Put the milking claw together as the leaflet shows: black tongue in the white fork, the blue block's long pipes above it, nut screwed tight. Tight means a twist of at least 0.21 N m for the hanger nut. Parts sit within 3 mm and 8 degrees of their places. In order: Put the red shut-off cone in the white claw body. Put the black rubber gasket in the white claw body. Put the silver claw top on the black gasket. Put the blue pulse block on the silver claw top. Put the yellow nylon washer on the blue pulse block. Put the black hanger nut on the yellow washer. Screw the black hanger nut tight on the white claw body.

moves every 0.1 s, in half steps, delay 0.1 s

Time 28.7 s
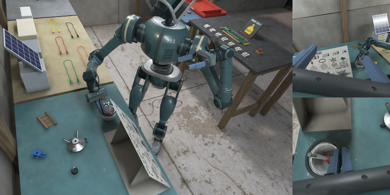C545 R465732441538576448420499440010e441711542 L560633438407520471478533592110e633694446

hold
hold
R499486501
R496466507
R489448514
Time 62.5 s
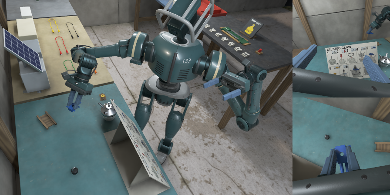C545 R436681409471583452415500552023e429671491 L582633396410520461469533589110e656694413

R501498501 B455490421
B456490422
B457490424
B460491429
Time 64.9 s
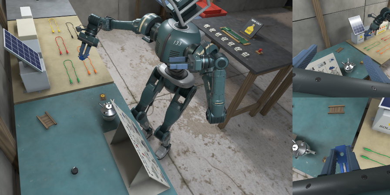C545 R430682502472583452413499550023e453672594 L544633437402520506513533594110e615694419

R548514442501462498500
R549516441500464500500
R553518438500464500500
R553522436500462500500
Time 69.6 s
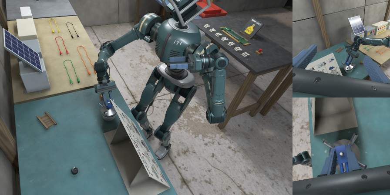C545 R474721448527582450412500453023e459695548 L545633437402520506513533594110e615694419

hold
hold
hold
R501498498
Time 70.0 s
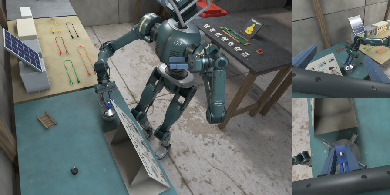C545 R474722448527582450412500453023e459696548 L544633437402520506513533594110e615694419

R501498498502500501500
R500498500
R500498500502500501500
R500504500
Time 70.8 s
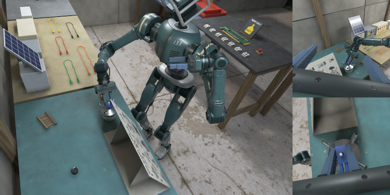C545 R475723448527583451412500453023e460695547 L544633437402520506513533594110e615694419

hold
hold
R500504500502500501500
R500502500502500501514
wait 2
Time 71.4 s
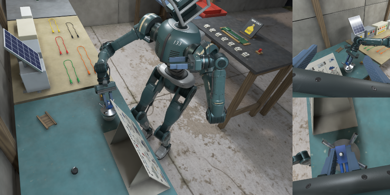C545 R475723448526583451412500452025e460695547 L544633437402520506513533594110e615694419

hold
R497496501
R497482503
R495462507
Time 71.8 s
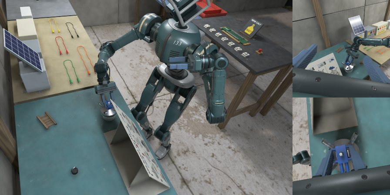C545 R474723448526583451412500452037e460695547 L544633437402520506513533594110e615694419

R493448512
R490444518
R490450518
R491462516
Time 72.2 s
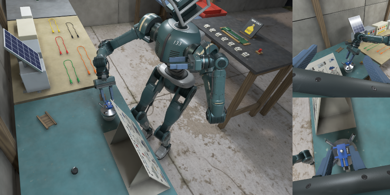C545 R473713450526583451412500452037e457691548 L544633437402520506513533594110e615694419

R496480509
hold
R500500500
hold
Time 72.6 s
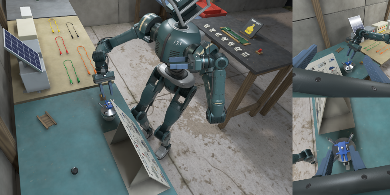C545 R472708452526583451412500452037e456689549 L544633437402520506513533594110e615694419

R498500504
R492502523498504499500
R483504545498510499500
R475506570496512498500
R471510583494514498500
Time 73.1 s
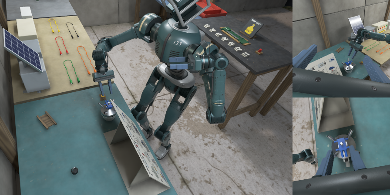C545 R470708457525583450411500455037e455690555 L544633437402520506513533594110e615694419

R469516589493516497500
R469524589494516498500
R468536586494514498500
R470546581494514498500
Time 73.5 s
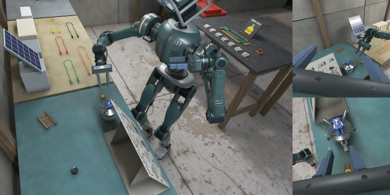C545 R464711475520580443406499466037e455690578 L544633437402520506513533594110e615694419

R473556573495512496500
R477560564496510498500
R483552549498508499500
R490540535498506499500
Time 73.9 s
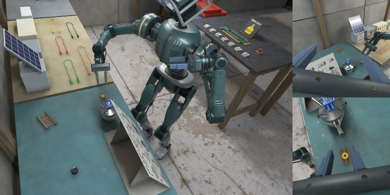C545 R458722491516577439403500474037e460686598 L544633437402520506513533594110e615694419

R493522517
hold
hold
hold
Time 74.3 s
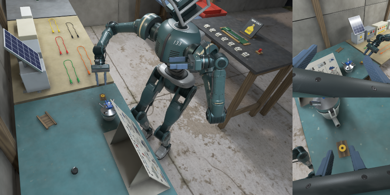C545 R456728495515577438403500477037e462684603 L544633437402520506513533594110e615694419

R503520493
R505540483
R508554475
R508556475
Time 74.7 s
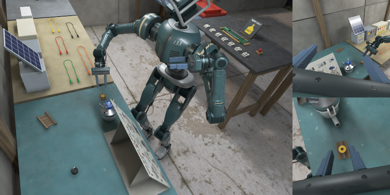C545 R457733493515577438403500477037e462687602 L544633437402520506513533594110e615694419

R507548479
R504538484
R504530486
R505526489
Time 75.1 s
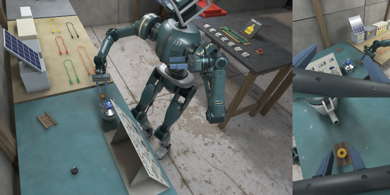C545 R458743489515577438403500477037e463694597 L544633437402520506513533594110e615694419

R502514494
R501504498
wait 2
R500500500500500500479
hold
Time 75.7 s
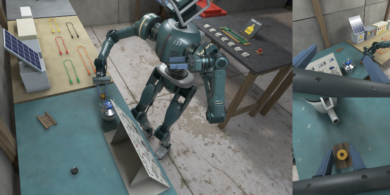C545 R459745487515577438403500477037e464696595 L544633437402520506513533594110e615694419

hold
hold
hold
hold
R498486499500502500493
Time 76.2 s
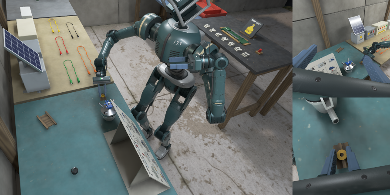C545 R459745487515577438403500477023e464696595 L544633437402520506513533594110e615694419

R499460497
R502432490
R508414477500502500500
R513404464
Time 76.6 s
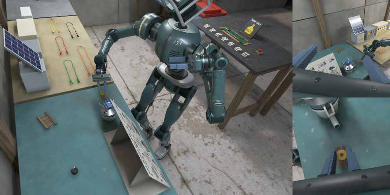C545 R459738487514577438402500478023e462694595 L544633437402520506513533594110e615694419

R518400453500504500500
R522406442500506500500
R526418429500508500500
R531444417500508500500
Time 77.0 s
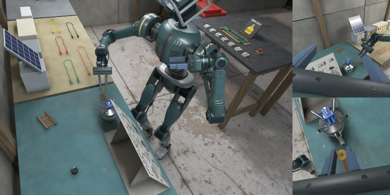C545 R462717477512577437402500481023e458692585 L544633437402520506513533594110e615694419

R536474406500508500500
R535500413500508500500
R526516433500508500500
R515520461
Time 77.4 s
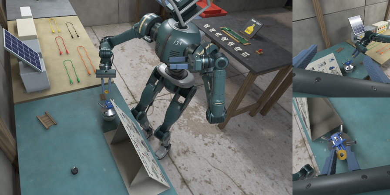C545 R469710459509577437401500487023e457695563 L544633437402520506513533594110e615694419

R507510483
R502502496
hold
hold
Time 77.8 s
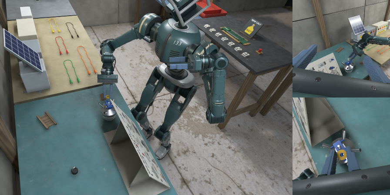C545 R471713454507577437401500489023e458697558 L544633437402520506513533594110e615694419

R505506483
R512510466
R513516464
R508518475
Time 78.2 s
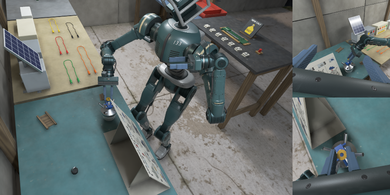C545 R473714449507577437401500489023e459698555 L544633437402520506513533594110e615694419

R505512489
R502504496
R500500500
hold
hold
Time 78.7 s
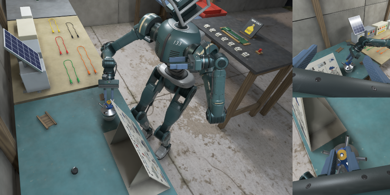C545 R474716447507577437401500489023e461699552 L544633437402520506513533594110e615694419

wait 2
R500506500
R500510500
R500512500
R500512500
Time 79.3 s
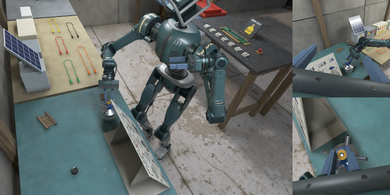C545 R474718447507577437401500489023e461699552 L544633437402520506513533594110e615694419

R500512500
R500512500
hold
R499504502
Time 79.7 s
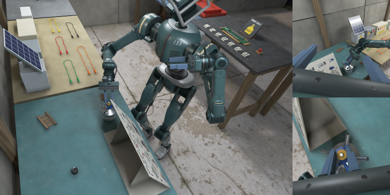C545 R474720447507577437401500489023e461700553 L544633437402520506513533594110e615694419

hold
R500500500
R500500500500500500512
hold
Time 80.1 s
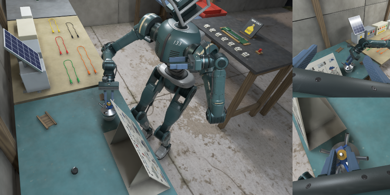C545 R474720447507577437401500489023e461700553 L544633437402520506513533594110e615694419

R500500500
hold
hold
R499488502
R498472506
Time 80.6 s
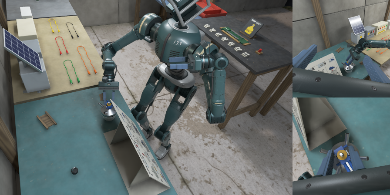C545 R474720447507577437401500489035e461700553 L544633437402520506513533594110e615694419

R496458514
R498452521
R498456525
R498466521
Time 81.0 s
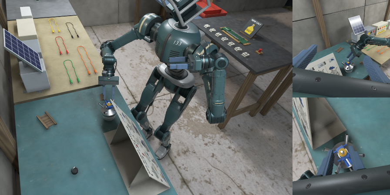C545 R473711451507577437401500489035e459697554 L544633437402520506513533594110e615694419

R499480513
hold
hold
hold
R473500497500506500504
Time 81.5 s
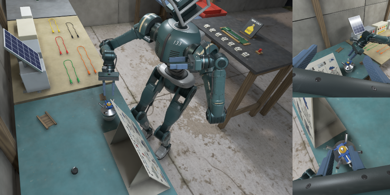C545 R473708453507577437401500489035e458695556 L544633437402520506513533594110e615694419

R443500495500512500511
R416500493500516500500
R404502492499518502503
R395502492499520502500
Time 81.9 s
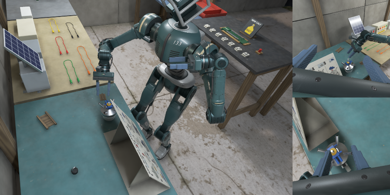C545 R463708452503577437400500496046e457694556 L544633437402520506513533594110e615694419

R392502493497520501500
R392504493498520499500
R395504492500520500500
R397506491499518502500
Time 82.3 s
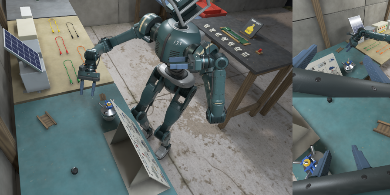C545 R440709451494577436401500510049e455691556 L544633437402520506513533594110e615694419

R404506492499518502500
R422508495499516502500
R442506497499512502500
R470504498
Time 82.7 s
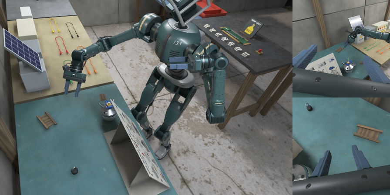C545 R420710449486577437403500523049e455688551 L544633437402520506513533594110e615694419

R490500498500504500500
R500500500500502500500
R500500500
B501500501
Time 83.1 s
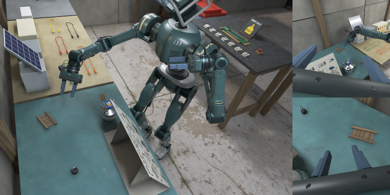C545 R417710449483576438403500526049e455687550 L544633437402520506513533594110e615694419

B506501509
B516504524
B528507542
B538509556
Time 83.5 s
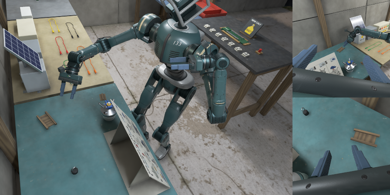C545 R418710442485576437403500523049e453687544 L546633434402520503510533594110e617694418

B544511565
B546512569
B545512567
B540510561
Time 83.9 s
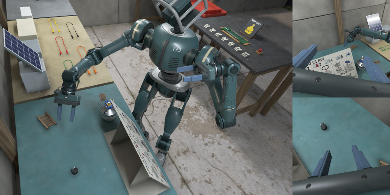C545 R428710400497576436400500505049e444687506 L556633415403520485493533594110e629694412

B532508549
B522505534
B510502516
hold
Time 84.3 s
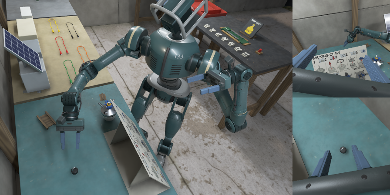C545 R443711366506577436401500490049e443687474 L567633400406520471479533592110e639694408

hold
hold
hold
hold
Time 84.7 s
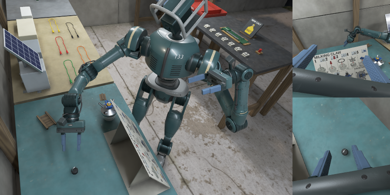C545 R443710366507576436401500489049e443687474 L567633400407520471478533592110e640694409

hold
R501522499
R503546497
R504566499
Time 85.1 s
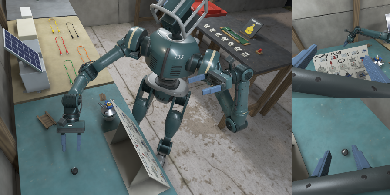C545 R444712365507576436401500489049e443688474 L567633400407520471478533592110e640694409

R504570499500498500500
R503564497
R503548497
R501524499
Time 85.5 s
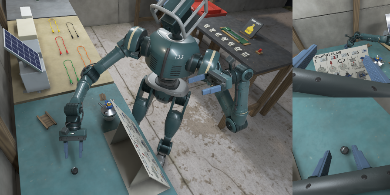C545 R444725365507577436401500489049e445693474 L567633400407520471478533592110e640694409

R501508501
R499500501
hold
R499502499
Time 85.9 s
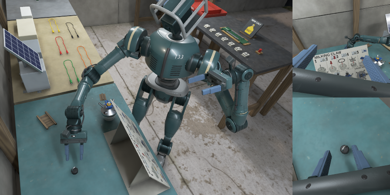C545 R445729365507576436401500488049e446694475 L567633400407520471478533592110e640694409

R498518493
R498538487
R500554483
R500556480
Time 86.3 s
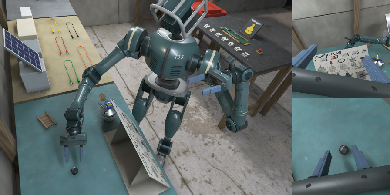C545 R444733364507577436401500489049e448695473 L567633400407520471478533592110e640694409

R498548482
R498536484
R501528487
R503524489
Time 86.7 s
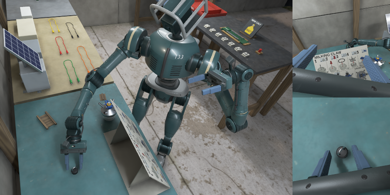C545 R444743360507576436401500489049e452696469 L567633400407520471478533592110e640694409

R501514493
hold
R500500500
hold
R500502500500500500472
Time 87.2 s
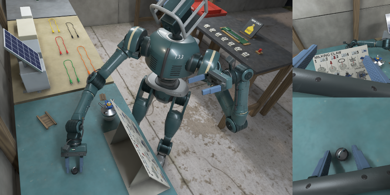C545 R444746358507576436401500489049e455696467 L567633400407520471478533592110e640694409

hold
hold
hold
hold
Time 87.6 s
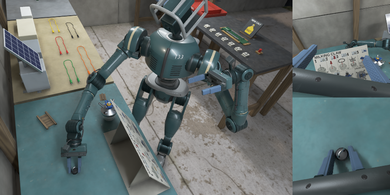C545 R444746358507576436401500489030e455696467 L567633400407520471478533592110e640694409

hold
R500496500
R500476500500500500490
R500454503
R506436514
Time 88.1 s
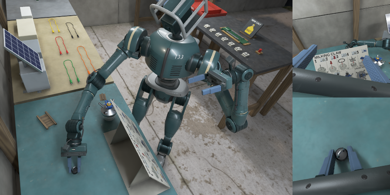C545 R444745358507576436401500489029e454696467 L567633400407520471478533592110e640694409

R512428531
R521420545
R523418553501500499500
R523418553e468492542
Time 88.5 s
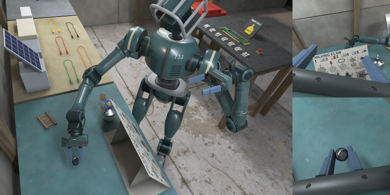C545 R447730364507576436401499489029e447694474 L567633400407520471478533592110e640694409

R522422549
R519436541
R513452529
R507474515
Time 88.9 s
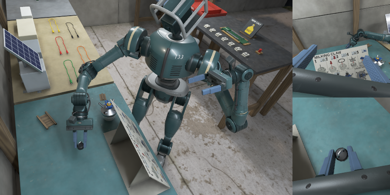C545 R451714374507577436401500489029e441692481 L567633400407520471478533592110e640694409

hold
hold
hold
B496499496
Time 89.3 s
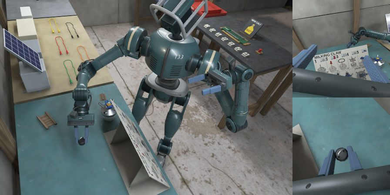C545 R452710376507577436401500489029e440691483 L567633400407520471478533592110e640694408

B487495485
B473490470
B460485455
B450482444
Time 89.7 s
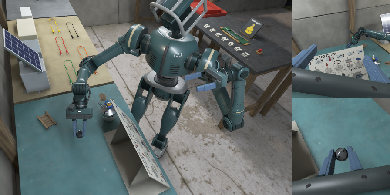C545 R445711390504577436400500494029e439691493 L562633407405520476484533593110e636694411

B444480438
B443480436
B446481439
B453484446
